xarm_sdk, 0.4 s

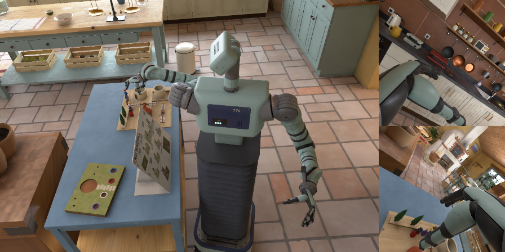R -224 -590 1142, -3 -22 -98, -20 -96 22, 77, tips 13 -6 105, 18 83 106, 3 85 105. L 427 289 1144, 65 -76 -9, -76 -65 -2, 81, tips 13 10 103, 18 -89 104, 3 -89 105. Base. Camera 1043 86 2134, -70 -20 -68, -21 98 -6
right.set_servo_cartesian([-223.9, -589.7, 1141.9, 167.3, -0.8, -11.5])
right.set_gripper_position(814)
right.move_thumb(12.7, -6.0, 104.6)
right.move_index(17.7, 82.5, 106.3)
right.move_middle(3.5, 85.0, 105.3)
left.set_servo_cartesian([427.0, 289.2, 1143.9, -165.9, -84.4, -63.7])
left.set_gripper_position(850)
left.move_thumb(12.7, 10.3, 103.3)
left.move_index(17.8, -89.0, 104.3)
left.move_middle(3.4, -89.5, 105.3)
base.move(0.0, 0.0, 0.0)

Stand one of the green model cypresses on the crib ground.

right.set_servo_cartesian([-230.3, -601.8, 1122.3, 166.1, -0.7, -9.9])
right.set_gripper_position(736)
right.move_thumb(12.7, -1.9, 104.6)
right.move_index(17.7, 82.5, 105.3)
right.move_middle(3.5, 80.0, 105.3)
left.set_servo_cartesian([426.2, 289.9, 1144.6, -165.9, -84.4, -63.8])
base.move(0.1, -0.1, 0.0)
